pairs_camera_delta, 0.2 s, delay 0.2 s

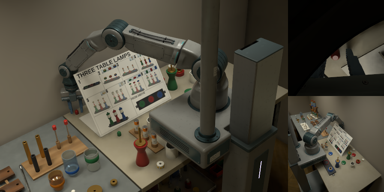R -325 69 1858, 8 85 52, 99 -13 6, 37. Base. Camera 1899, -7 -82 -57

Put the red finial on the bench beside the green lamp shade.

position x=+0 y=+2 z=+2 rotation rx=+0.0 ry=-0.1 rz=+0.1 | base forward=+0 left=+0 turn_left=+0.0
